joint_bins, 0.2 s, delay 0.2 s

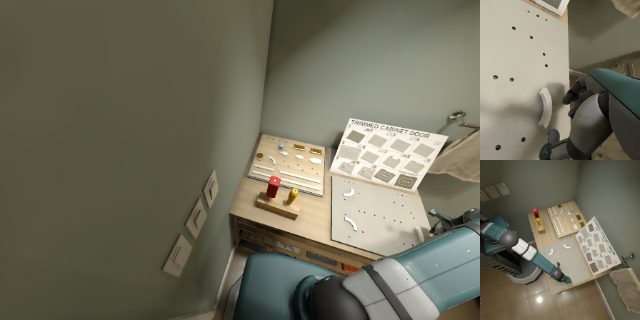R joints 53 55 83 23 -15, 434 -483 68, -29 12 -95, 73 -61 -31, 29, tips 16 17 107, 16 77 108, 6 43 74. Torso joints 691. Base. Camera 13 194 837, 60 18 -78, 28 -96 0

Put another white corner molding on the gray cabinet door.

128 130 128 126 128 124 127 124 133 129 127 129 128 128 128 128 128 128 128
